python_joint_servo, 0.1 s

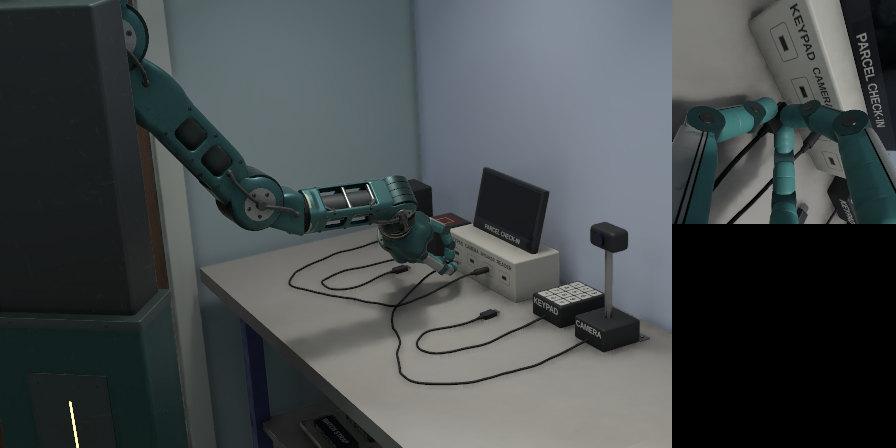R joints 50 29 57 41 -68 25, 531 -408 55, 60 -52 -61, -34 -85 40, 9, tips 0 -15 152, 5 3 148, -15 9 153. Torso joints 747. Base. Camera -1394 -710 799, 92 24 -32, 23 -97 -7
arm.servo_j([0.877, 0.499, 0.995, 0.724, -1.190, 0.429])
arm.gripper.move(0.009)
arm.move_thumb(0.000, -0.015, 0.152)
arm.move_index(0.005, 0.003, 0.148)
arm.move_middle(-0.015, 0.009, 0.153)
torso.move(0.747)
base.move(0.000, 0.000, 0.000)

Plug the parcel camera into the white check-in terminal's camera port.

arm.servo_j([0.875, 0.544, 0.908, 0.734, -1.153, 0.406])
arm.gripper.move(0.000)
arm.move_thumb(0.000, -0.006, 0.147)
arm.move_index(0.003, 0.002, 0.147)
arm.move_middle(-0.003, 0.002, 0.147)
